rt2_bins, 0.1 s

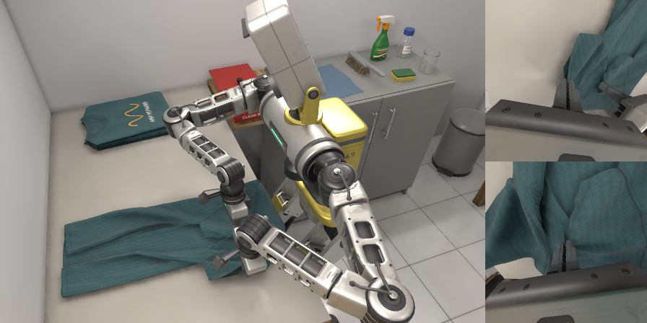R 262 80 828, 0 20 -98, 0 -98 -20, 3. L 287 224 881, 0 -26 -97, 0 -97 26, 3. Base. Camera 472 742 1748, -24 -69 -68, -94 33 -1

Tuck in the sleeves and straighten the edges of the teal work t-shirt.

0 128 129 125 129 129 128 245 128 128 128 128 128 128 255 128 128 128
